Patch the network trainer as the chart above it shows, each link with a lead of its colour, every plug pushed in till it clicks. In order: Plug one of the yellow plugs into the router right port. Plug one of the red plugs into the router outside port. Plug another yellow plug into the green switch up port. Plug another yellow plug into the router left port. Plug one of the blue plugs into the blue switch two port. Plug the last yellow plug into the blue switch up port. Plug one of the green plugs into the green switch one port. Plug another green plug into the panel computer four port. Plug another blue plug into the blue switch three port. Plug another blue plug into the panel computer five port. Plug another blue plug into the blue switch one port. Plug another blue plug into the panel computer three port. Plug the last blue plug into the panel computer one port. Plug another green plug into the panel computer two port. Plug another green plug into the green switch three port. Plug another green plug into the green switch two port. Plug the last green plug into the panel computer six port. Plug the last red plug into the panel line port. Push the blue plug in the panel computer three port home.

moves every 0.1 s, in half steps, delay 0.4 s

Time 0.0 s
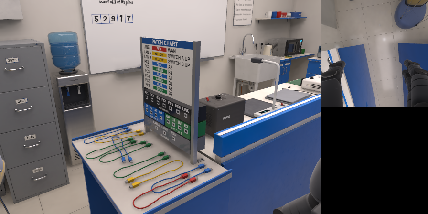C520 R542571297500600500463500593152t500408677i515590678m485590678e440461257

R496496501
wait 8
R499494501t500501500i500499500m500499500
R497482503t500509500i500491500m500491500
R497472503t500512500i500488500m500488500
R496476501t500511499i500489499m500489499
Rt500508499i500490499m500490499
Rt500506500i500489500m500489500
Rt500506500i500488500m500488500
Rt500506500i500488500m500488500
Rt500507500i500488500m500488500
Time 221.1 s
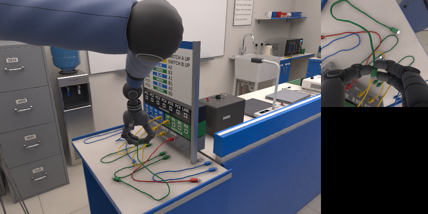C520 R469628495503598520404498526005t500484659i515509661m485515660e489503380

R554490562510550503500
R554494562506534501500e503506544
R552498552503516499500e502504541
R541502540e501504530
R528504525e499508520
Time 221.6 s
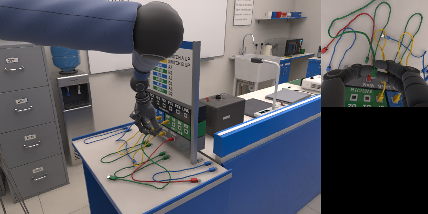C520 R481624510512597522432492573005t500484659i515509661m485515660e491504391

R517502515t500519488m500485492e500504509
R510500507t500517490i500485491m500486493
Rt500515491i500487492m500488494
R499498502500500500500
R497498501
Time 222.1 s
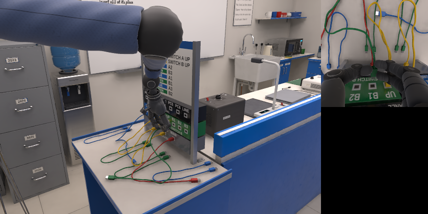C520 R494625523514596523444489582005t500484659i515509661m485515660e491506401

hold
hold
hold
hold
hold
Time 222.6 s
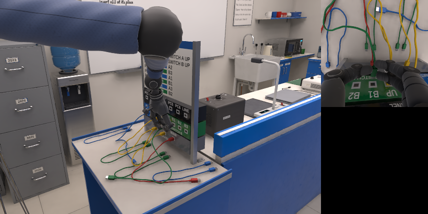C520 R496625524515596523444489582005t500484659i515509662m485515660e491506402

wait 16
R501492503502500501500
R505488504503500504500
R508488506504498506500
R510488507504498506500
R510490507
R507494508502500501500
R504498506
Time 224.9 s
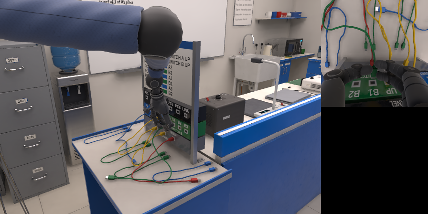C520 R497624524513596524444487582006t500484659i515509662m485515660e491506401

R505500504
R505502504
R502502505
R503500504
R503496504
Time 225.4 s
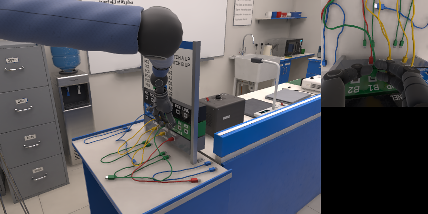C520 R500623526510596526444484581005t500484659i515509662m485515660e491506400

hold
hold
hold
hold
hold
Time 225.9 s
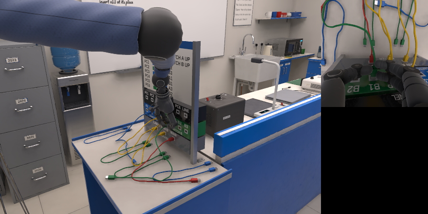C520 R501624527510596526444484581005t500484659i515509662m485515660e491506402

R497496501
hold
R499496502
R503496504
R505496504i500486491
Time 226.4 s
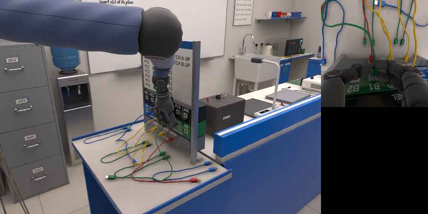C520 R501624527510596526444484581005t500484659i515509662m485515660e491506402

R507496508t500517489i500484490m500486492
R509496509t500519487i500483489m500484491
R509496509t500520487i500482489
R511494510
R514494511
R516496512
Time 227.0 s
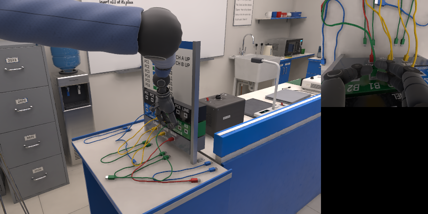C520 R502624528510596526444484581005t500484659i515509661m485515661e491506402

R514496511
hold
hold
hold
R511494510
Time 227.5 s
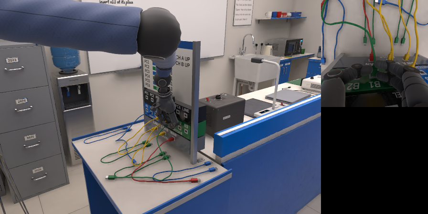C520 R503624528510596526444484581005t500484659i515509661m485515661e491507404

R513494511
hold
hold
R505494507
R499494502e501494498
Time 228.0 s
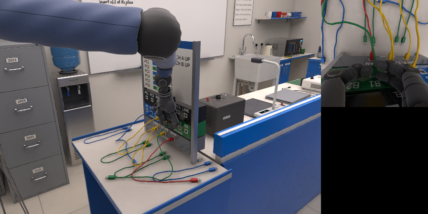C520 R504624529510596526444484581005t500484659i515509662m485515661e491507404

R496494500
R492494498
R496494500
R498494504
hold
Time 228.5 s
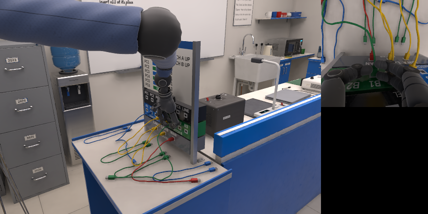C520 R504624528511596526444484581005t500484659i515509662m485515661e491506404

hold
R496496500
hold
hold
hold
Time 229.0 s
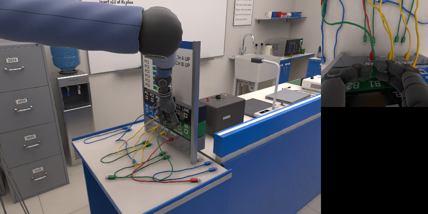C520 R504624528510596526444484581005t500484659i515509662m485515661e491506403

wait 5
Rt500513491i500491492m500490493
Rt500501496i500504496m500500497
Rt500493499i500513498m500507499
Rt500491500i500514499m500508500
Rt500492501
Rt500497501i500504501
Rm500501500
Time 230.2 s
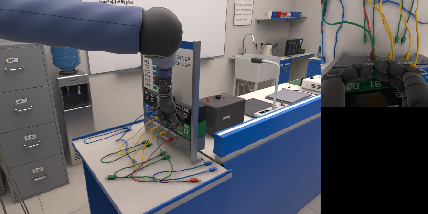C520 R504624528510596526444484581007t500483658i515511659m485516659e491506403

Rt500501500
Ri500499500
hold
R495492497
R489488495
R476484486
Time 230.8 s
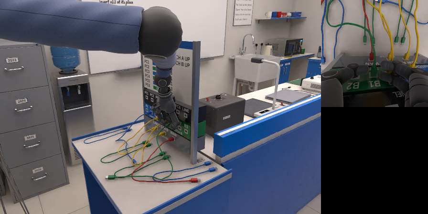C520 R503624528510596526444484581025t500476659i515523660m485523660e491506403

R459484475500496500500
R445488462498488499500
R438492454495474497500
R435498455492456494500e501486471
R437504456490442493500e501482480
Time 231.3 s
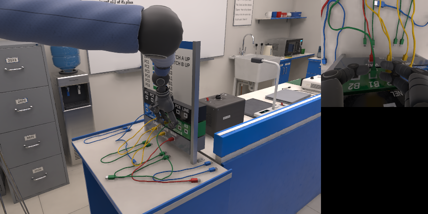C520 R500622526510596526444484581024t500476659i515522660m485523660e491505401

R440508459490436493500e501484480
R445508462491432496500
R451510463491432496500
R455512465494432495500
R454512466494432495500e500492496
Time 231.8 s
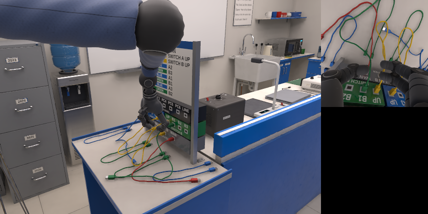C520 R484622514506597524418491556024t500476659i515522660m485523660e491502393

R455512469495432497500e501488498
R457512470496430498500
R458514468496430498500
R458516468499432497500
R458516468501432498500e500496496
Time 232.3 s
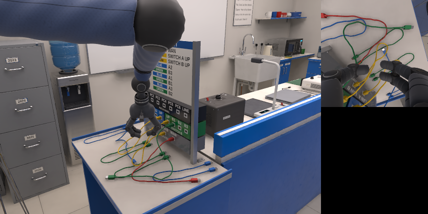C520 R472625504498598519400498496024t500476659i515522660m485523660e491499390

R456518467500430500500e501496498
R458518468502430501500
R456522467504432502500
R453526464504432502500e500504496
R450530462505434503500e500502500
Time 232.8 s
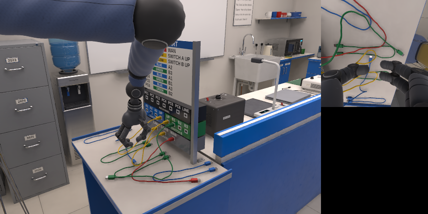C520 R461630496489598514422500437024t500476659i515522660m485523660e491498389

R448532461507438504500
R450536462505448503500
R455538465504462502500
R465536476502480501500
R477530484
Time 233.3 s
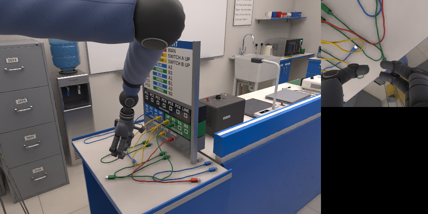C520 R448638486480598508474503403024t500476659i515522660m485523660e491498389

R486520491
R493510496
hold
R497500501
hold
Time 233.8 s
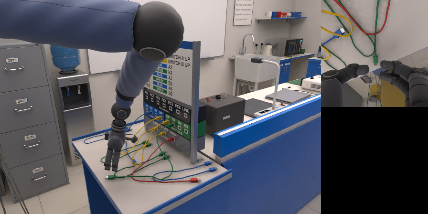C520 R439647479478597506497505400024t500476659i515522660m485523660e491504389

hold
R497498501
R496506500
R495516502500498500500
R493526501500494500500
R493534501500492500500
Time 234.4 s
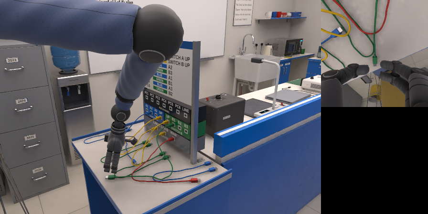C520 R439649478478597506497505400024t500476659i515522660m485523660e490505389

R496538500500494500500e498520513
R496538500501496498500e498518513
R496532500
R498524499500498500500
R498516499
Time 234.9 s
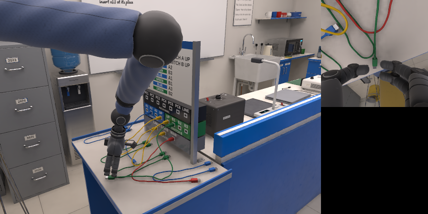C520 R438654479477597505501505400024t500476659i515522660m485523660e490509391

R497512501
R497506501
R497502501
hold
Ri500501501
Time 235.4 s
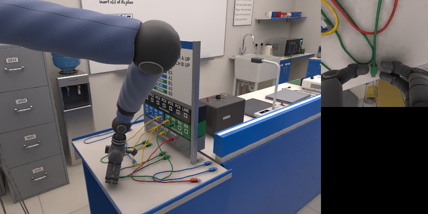C520 R438663478477597504503505400024t500476659i515522660m485523660e490513394

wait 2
R499500502t500505500i500496501m500495500
R502500501
R502498501m500495500
Rt500503500i500496501m500495500
Rt500503500i500496501m500495500
Rt500499500i500496501m500499500
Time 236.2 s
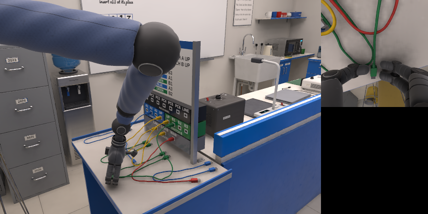C520 R438664478477597504503505400022t500477659i515521659m485522660e490514395

Ri500496501m500501500
Ri500495501
R497500501t500499500
Ri500495500
Ri500495500
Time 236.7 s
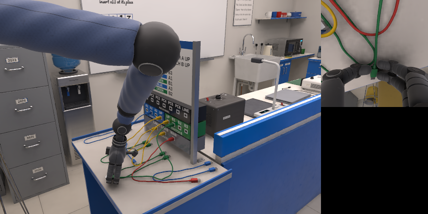C520 R439664479477597504503505400011t500481659i515514660m485516660e490514394

Rt500504499i500499500m500497499
Rt500509496i500496497m500494497
Rt500513493i500493495m500490495
Rt500514493i500491495m500490495
hold
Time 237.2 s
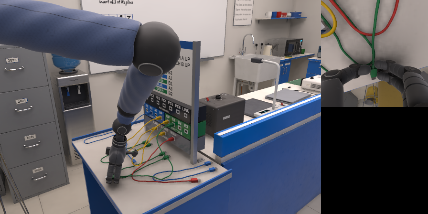C520 R439664478477597504503505400011t500479659i515508660m485517660e490514394

hold
Rm500490496
hold
hold
hold
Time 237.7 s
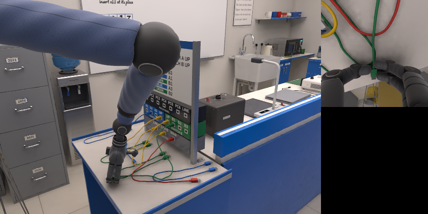C520 R439664479477597505503506400008t500481659i515508659m485515659e490514394

hold
hold
hold
hold
hold
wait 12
